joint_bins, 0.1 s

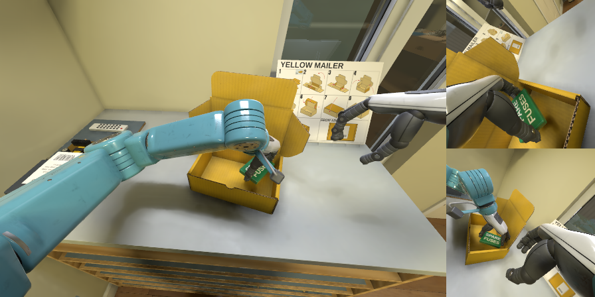R joints 93 60 -58 118 96 -68 22, 467 -161 1096, -3 25 -97, 75 65 14, 48, tips 15 15 124, 21 78 125, 4 78 125. L joints 78 17 -67 112 41 -95 47, 494 1 957, 7 12 -99, -87 50 0, 85, tips 15 2 125, 21 -100 126, 4 -98 125. Torso joints 254. Base. Head 14 43. Camera 170 20 1314, 71 18 -68, 25 -97 0

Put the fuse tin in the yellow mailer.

128 128 128 128 128 128 128 127 128 128 128 128 128 128 128 128 128 123 129 124 127 122 133 129 189 128 128 128 128 128 128 128 128 128 128 128 128 128 128 128
